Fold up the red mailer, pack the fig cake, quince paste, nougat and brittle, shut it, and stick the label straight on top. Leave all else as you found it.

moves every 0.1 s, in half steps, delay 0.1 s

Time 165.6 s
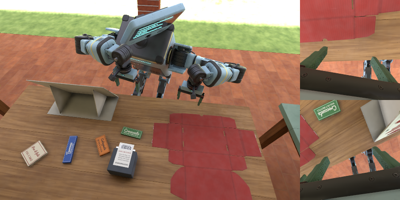C552 R468664399500600500408500540110e410628446 L555689395501600500408500539110e621661424

hold
R500496500 L500496500
R500488500e501506494 L500488500e500492500
R500478500e501506490 L500478500e500484500
R500470500e503496490 L500470500e500476500
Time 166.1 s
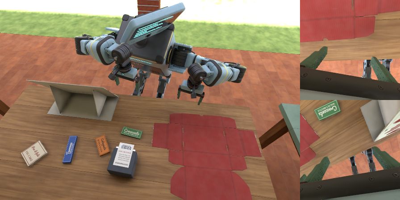C552 R468662399500600500408500539110e410628445 L555687395500600500408500539110e621660424

R502460502e505486494 L500462500e498468500
R502452502e509480495 L500454500e498464498
R500448500498500500500e510476497 L500448500e496462498
R500460500e506476499 L500460500500500500500e498468500
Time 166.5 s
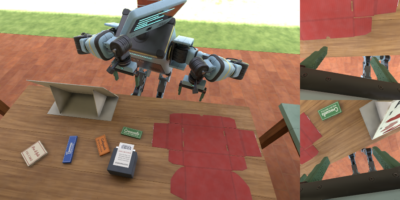C552 R468652399500600500408500540110e411626444 L555678395501600500408500539110e620654423

R500466500e506476499 L500464500e500472500
R500462500e508472499 L500462500e500468498
R500462500e506470501 L498462500e500466500
R500460500500500502500e508470501 L498460500498500500500e500466500
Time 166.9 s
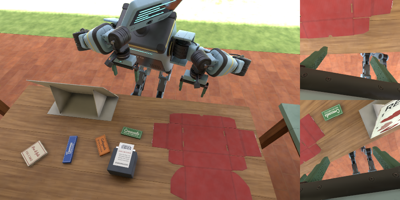C552 R468643399500600499408501539110e413620444 L555669395500600500408500539110e620646423

R500458500e508468501 L500458500e500464500
R502456500e508466503 L500456500e500462502
R500460500e506468503 L500460500e500462502
R500458500e506468503 L500460500e500464502
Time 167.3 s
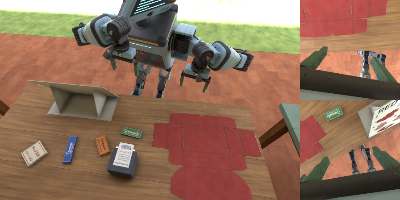C552 R468634399499600499408500540110e415613444 L555659395500600499408501539110e619638423

R500452500e508462505 L500454500e500460502
R500454500e507462507 L500454500500500502500e500458504
R500458500498500500500e505464507 L500458500e500462504
R500464500e503468506 L500462502e498462504
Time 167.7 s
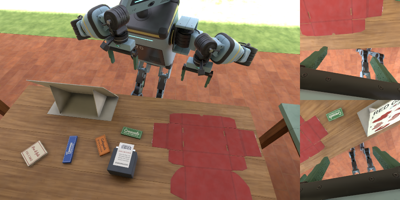C552 R468624400500600499408500540110e416604445 L555650395500600499408500539110e619629423

R502460502e507460509 L500460502e498460504
R502458500e511458509 L500458500e498460504
R500458500e511458511 L500458500e498458504
R498462500e511460513 L500462500e498460504
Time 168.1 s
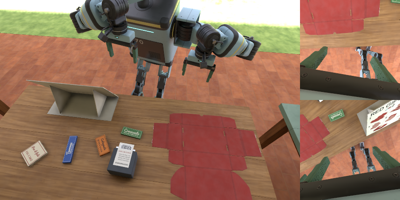C552 R469615400500600498408500539110e418596447 L555640395500600499408500539110e619620424

R498470498e511464513 L500468500e497464506
R498480498502500500500e511470515 L500478498e499466508
R500492498e509482509 L500490498502500498500e498482504
R500502496502500498500 L498502500e496500498
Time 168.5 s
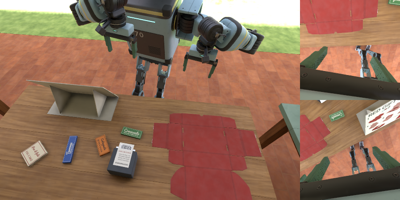C552 R468609399500600499408500539110e421587450 L555634395500600500408500539110e618611425

R498506496 Le496508496
hold
hold
L502496500
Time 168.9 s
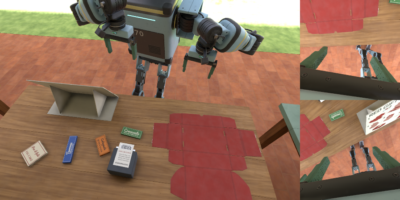C552 R468610399500600500408500539110e421588450 L555635395501600500408501539110e618612425

hold
B500502501
B500505502
B499509504
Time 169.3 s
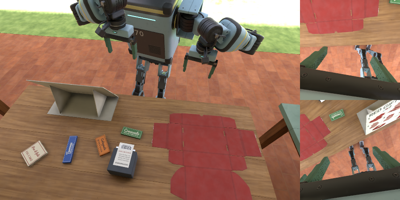C552 R469610399501600500408500539110e422588450 L556635395501600500408501539110e619612425

B498513505
B498516507
B498519508
B498522509
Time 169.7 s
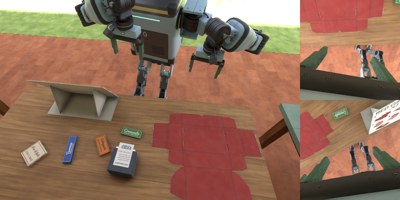C552 R477610397500600500407500538110e427588447 L564635394501600500407501537110e625612425

B498525510
B498527512
B497529513
B497532514
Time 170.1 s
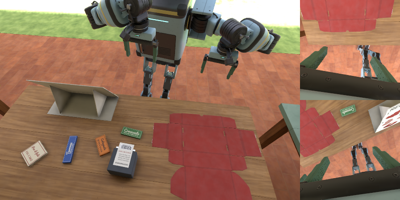C552 R494610392500600500406500534110e443588440 L581635393501600500406501533110e642612426

B497534514
B496535515
B496536515
B496538516
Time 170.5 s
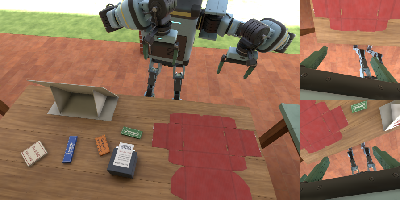C552 R511610388500600500405500530110e457588435 L599635392501600500404501529110e655612428

B496538516
B496538516
B496538516
B497537516
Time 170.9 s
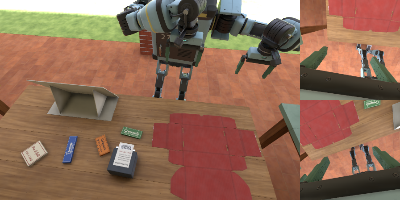C552 R534610384500600500403500525110e477588428 L621635392501600500403501525110e676612431

B497536516
B496536515
B496535514
B497533514
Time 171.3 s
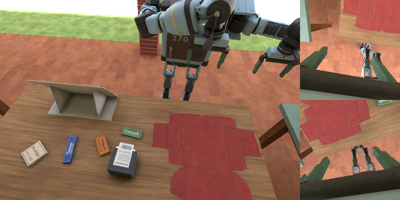C552 R555610381500600500402500521110e497588422 L642635394501600500402501520110e695612435

B497530513
B497527512
B498525511
B498523510
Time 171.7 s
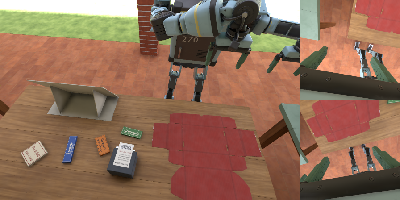C552 R575610379500600500401500516110e517588418 L661635396501600500401501516110e714612440

B498520508
B498517507
B499514506
B499510504
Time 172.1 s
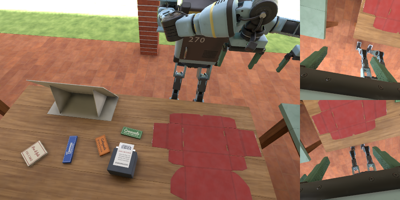C552 R586610379500600500401500514110e527588416 L671635397501600500401500514110e724612442

B499507503
hold
hold
hold
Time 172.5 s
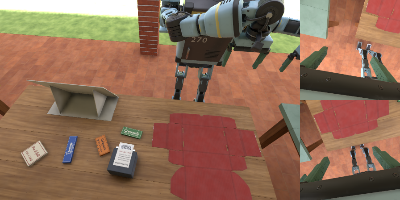C552 R588610379500600500401500514110e529588415 L674635398501600500401500513110e726612443

hold
L500500500
hold
hold
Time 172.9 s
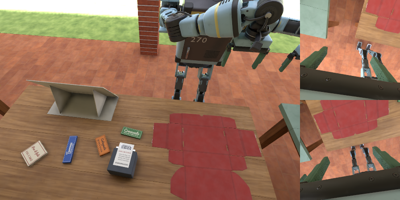C552 R588610378500600500401500514110e529588415 L673635398501600500401501513110e725612443

hold
R498502498
R493512487498500498500
R480534462497502494500
R459562432493504489500
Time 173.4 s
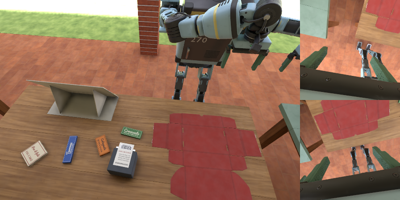C552 R587612376501600499401502514110e528588415 L673635398501600500401501513110e726612443

R435594405489504487500
R410624391485502486500e422574492
R390644391481502490500e413582501
R373660403478500498500e412590511
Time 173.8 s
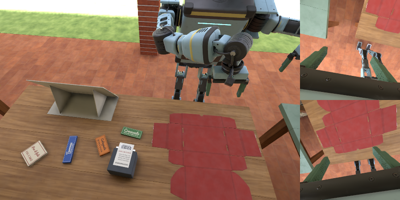C552 R567639352511599488402513516110e511606413 L673635398501600500401501513110e726612443

R363666422480496504500e416590520
R365660444481494508500e423582526
R383636466485494509500
R407602485487494509500
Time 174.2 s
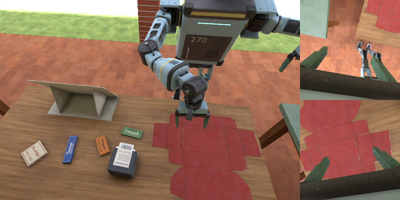C552 R538673339507597476401510510110e495624419 L673635398501600500401501513110e726612443

R440566494491496507500
R474528497
R494506499
hold
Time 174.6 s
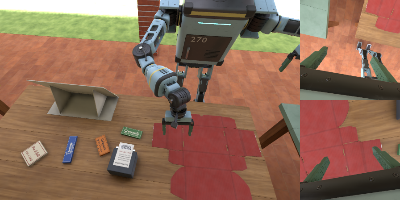C552 R530682339505596473401507508110e491628421 L673635398501600500401501513110e726612443

hold
hold
L498500498
L493504487500500502500
L483510472499500506500
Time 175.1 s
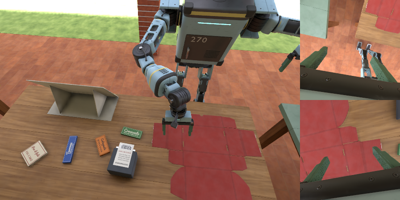C552 R530682339505596473401507508110e490628421 L672635397500600500401500513110e725612442

L472516455499498510500
L462522440499498510500
L451528425499498512500e469512449
L442536414497496512500e463512444
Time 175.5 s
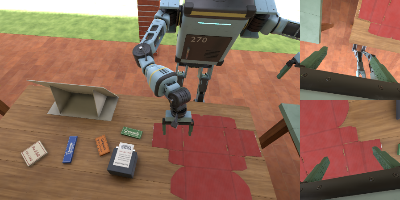C552 R531682339505596473401507508110e491628421 L664640384492600500401492512110e720615433

L435544407497496512500e454516439
L427554404495496512500e444522434
L421560402493496509500e436520435
L419568403493496505500e430522437
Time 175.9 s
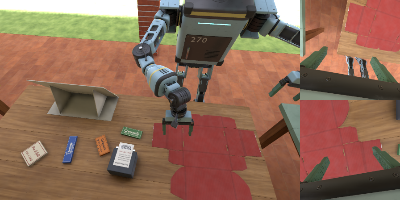C552 R531682339504596473401507508110e490628421 L649652363484599497402484509110e707620418

L419568407492496501500e425518442
L420572416490496499500e423520448
L423568424488498497500e422518454
L428566435488500495500e425516462
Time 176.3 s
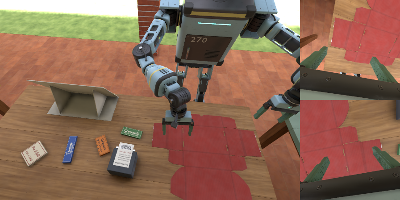C552 R530682339505596473401507508110e490628421 L633665346484598492401485508110e694623409

L437560443486500495500e431512469
L444550452486502495500e438510476
L456540461489502493500e446508480
L465532470490502495500e457508486
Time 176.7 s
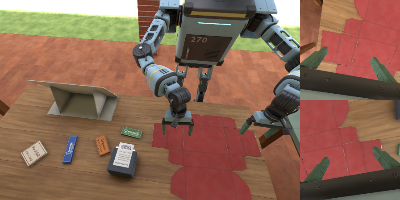C552 R531682339505596473401507508110e491628421 L620678334488598485401490510110e678626401

L474520479492502497500
L487512489
L496504496
L500500500498500500500
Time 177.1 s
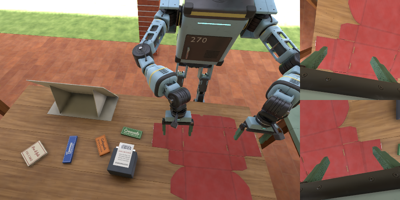C552 R530682339505596473401507508110e490628421 L615682330491598481401493511110e671627399

L500500500
hold
R500504498500500502460 L500504498500500500460
R497534486494498501460 L504532484494500501460
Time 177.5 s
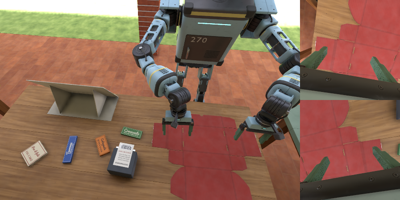C552 R530682339504596473401507508110e490628421 L615682330491598480401493511109e671627399

R493568469488498501460 L511566467486500503460
R492586463484500500467 L514586459482500502473
R492582461482500498500 L514584457482500502500
R492582463484500498500 L514582459482500502500
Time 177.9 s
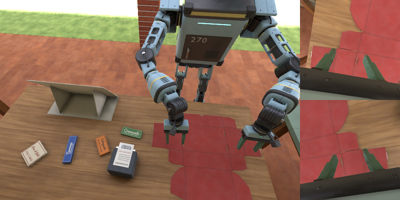C552 R529699331504593463401507507060e495637422 L618699322489594469401493512070e669636401

R491580467484500500500e536532500 L514582463481502504500e479536508
R494560477e528522499 L511562475488502503500
R497534490e520514500 L505536488
R498524498498500500500 L500526496
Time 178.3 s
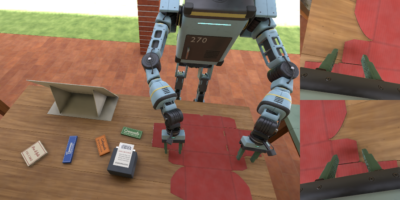C552 R527711326504590456400508506060e501642421 L620712317487591461401492514060e665641402

R500522498 L500522498
R500526500 L500524500
R500522500 L500522500
R500516500 L500516500
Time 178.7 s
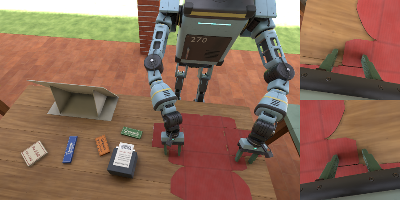C552 R527716326504589455400508506060e505644421 L620716317487591460401492514060e662644403

L500516500500500500500
hold
hold
R509510513 L490510517
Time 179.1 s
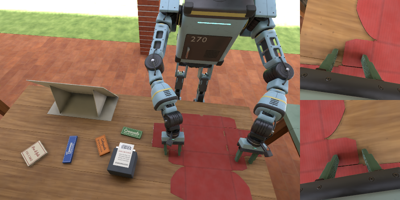C552 R527716326503589455400507506060e505644421 L620716317488591459401493514060e662644403

R515506530504500498500 L482506538506500503500
R514506566515500495500 L481506570516500502500
R507506595527502493500 L487506593526500501500
R496508598533504493500e450496521 L493506594530500501500e531496507
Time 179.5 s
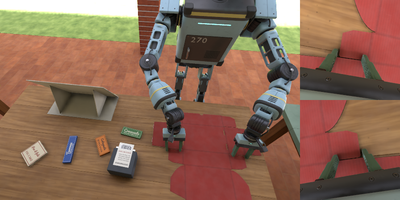C552 R529716334504591460400507506060e498645424 L617716326489593464401494514061e668644404

R493508588535504495500e462492514 L494506582532500499500
R494508584535504495500e471496513 L494508576532502497500
R494508584535504495500e474500516 L492508576530502499500
R493508586535504493500e476502516 L494508580530500499500
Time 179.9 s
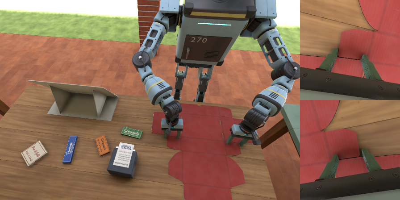C552 R528716355506598483401508510060e487644429 L616717344491599487401492514060e673643405

R492508580533504495500 L495508572530500497500
R490508539522502496500 L497506534520500498500
R492506499510502497500 L498506496
R499506488 L493504487
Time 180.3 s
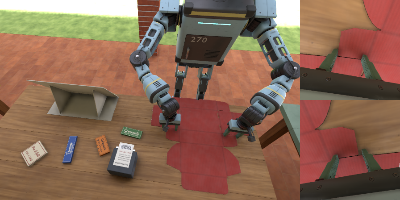C552 R527716364508600499401509512059e485644430 L615717353493600501401493513060e672644405

R505506486 L487504489
R513506487 L480504494
R517504490 L480502496
R519494490 L480494498
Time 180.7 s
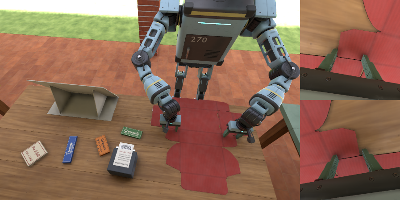C552 R527717363507600500401507514062e487644429 L614717352494600501401494512063e670644404

R519484492 L480484500
R521472494 L478472502
R524466496 L475466506
R532464497 L469464507
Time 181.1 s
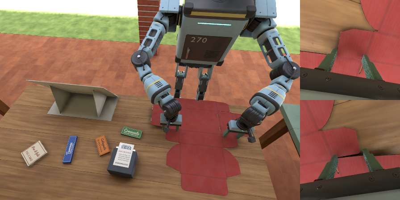C552 R528712362506600499401506513063e487642428 L613712351495600501401495512063e670642403

R539464496 L463466506
R547466495499498492506 L455468508501502510506
R553470493499498488490 L449472509503502512490
R559478494497500486500 L445480509503504514500
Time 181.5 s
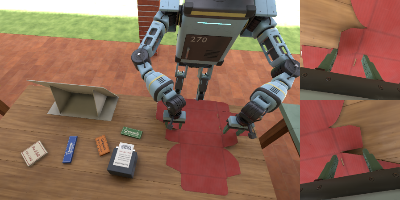C552 R531704362505600500401505513059e487640426 L610704352495600500401495512058e669639402

R563490494498500482483 L443494510504504519483
R559502494496498478500e504510498 L449504509504502522500e496510500
R557518494497498474484 L453518509506502523485
R549532495499500474500 L461528508506502523500
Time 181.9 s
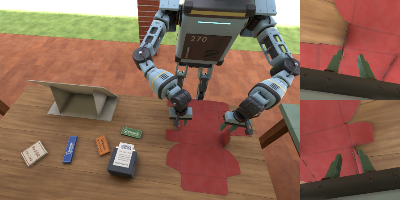C552 R541697361514599498402514513035e490637424 L600698353485599501402485513033e666637401

R543542494498500476494 L465534507506500523496
R535554495498500480500 L471544505506500519500
R526560497498500484500 L472544503505500515500
R522554496497500488500 L466524499501500510500
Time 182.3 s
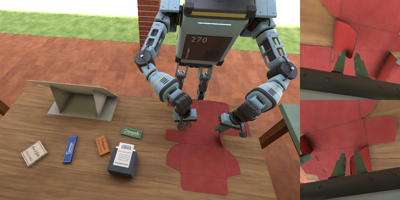C552 R550703360529596498405529513022e492641425 L593705355470595505405470512022e666643403

R521532494495500493500 L472526501499500506500
R518534498 L481530504
R516538500 L492528501
R514542499 L492526499
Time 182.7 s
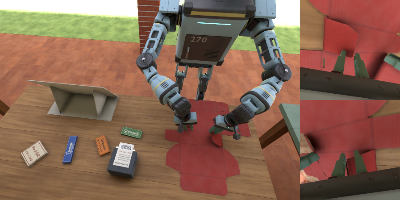C552 R553707359533594496407534512022e495646426 L587710355467594504407467513022e661646403

R512548501500502500500 L494524497
R510548501 L498516498
R510546501
R508544501498500502500
